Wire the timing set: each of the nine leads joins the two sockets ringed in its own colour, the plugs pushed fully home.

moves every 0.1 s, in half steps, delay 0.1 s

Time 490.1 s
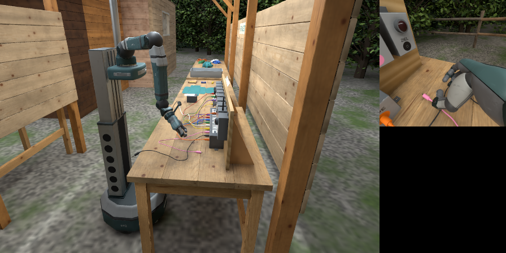C523 R495642539565576501501501400014t518527606i518567608m506544574e449519576

R522576496499496501500
R518558497
R510532498
hold
hold
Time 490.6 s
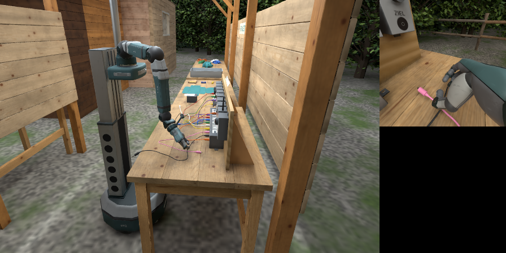C523 R499657537564577502503500400014t518527606i518567608m506544574e451532577

hold
R500500500
R497496500
R492476501500502500500
R483450501
R475430502500504500500
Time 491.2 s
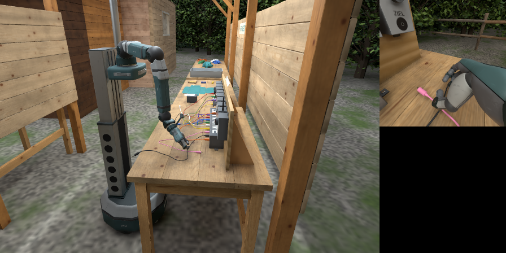C523 R497652537564577502503500400014t518527606i518567608m506544574e450527576

R466424505500504500500t500501500i500499500
R450452514500506500500t500503499i500497499m500500499
R435492522500508500500t499500500i500499500m500499500
R447538520t499500500
R474570514m500500501
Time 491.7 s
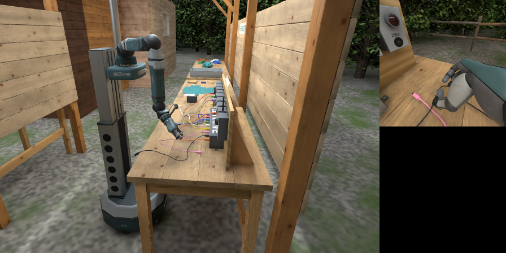C523 R486643540564577499498500400011t517528606i518565608m506543574e446519574

R499576507
R510558504
R508532499
R503512500500500500500
hold
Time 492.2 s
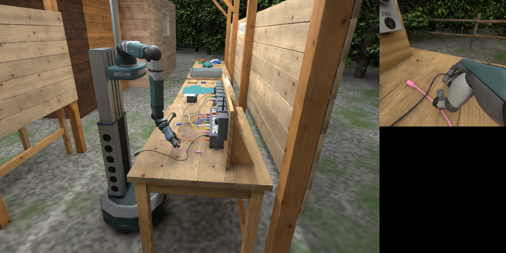C523 R486657542565576499498500400012t517528606i518566608m506544575e447531574

hold
R523510501500496500500t501501500i500499499
R546522503500492500500t501505499i501495498m500500498
R561532503500490500500t500501500i500498500m500500499
R561532503500490500500t500505499i500495499m500500498
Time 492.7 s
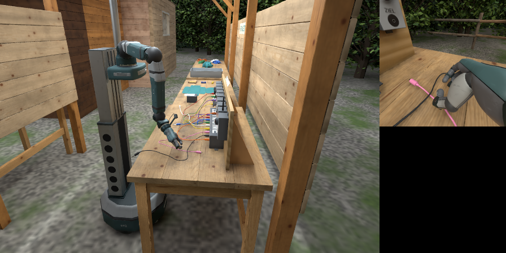C523 R492660542565576501501500400008t518530606i518563607m506544574e450535577

R548530503500492500500t500500501i500499500m500500501
R533528502500494500500t501505498i501495498m500500499
R517528502t500499501i500502501m500500501
R504526501
R500516500
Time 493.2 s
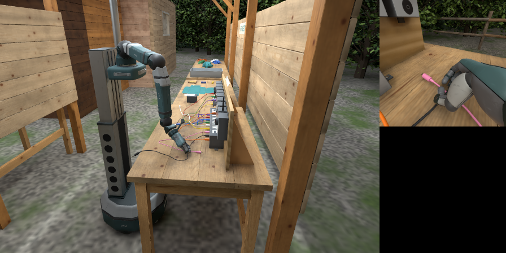C523 R501669543564576505507500400005t518532606i518562607m507543574e452544580

hold
Rt499504500i500496500
hold
Ri500496500
Rt499499500i500496501
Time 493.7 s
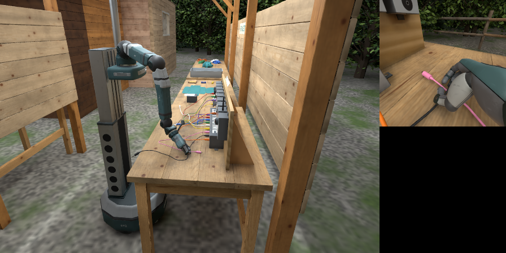C523 R501669543564576505507501400003t518533606i518559607m507544574e452544580

Ri500496501
Ri501495500
Ri501495500
Ri501495500
Ri500495499
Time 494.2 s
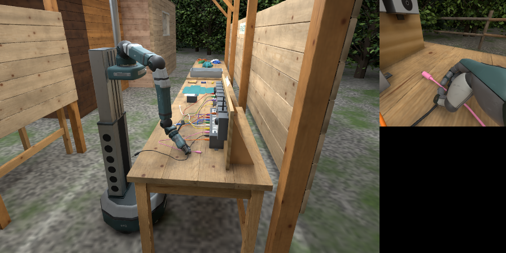C523 R501669543564576505507500400001t518532606i519552608m507543574e452544580

Ri500495498
Rt500505499
Rt500510496i501494495m500500497
R499504499t501514494i502491493
Ri502490493m500500497
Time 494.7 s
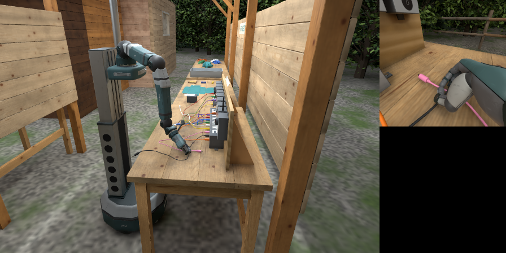C523 R501669543564576505507501400000t519535606i521548607m507544571e452544580

Rm500500497
Rt501513494m500500497
Rm500500497
Rm500500497
R494500500m500500497
